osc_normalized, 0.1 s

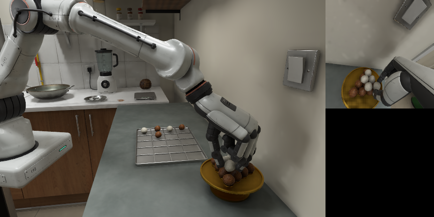R 819 -96 108, 2 6 -100, 97 -24 0, 13, tips 21 42 177, 22 88 178, 9 63 92, -14 60 82, -31 58 74. Base. Camera 727 -586 397, -16 94 -29, 99 16 -2

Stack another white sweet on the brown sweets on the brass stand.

[0.000, 0.003, -0.009, 0.000, 0.000, 0.000, 1.00, -0.001, -0.016, 0.007, -0.002, 0.014, 0.006, 0.000, 0.000, 0.000, 0.000, 0.000, 0.000, 0.000, 0.000, 0.000, 0.000, 0.000, 0.000]
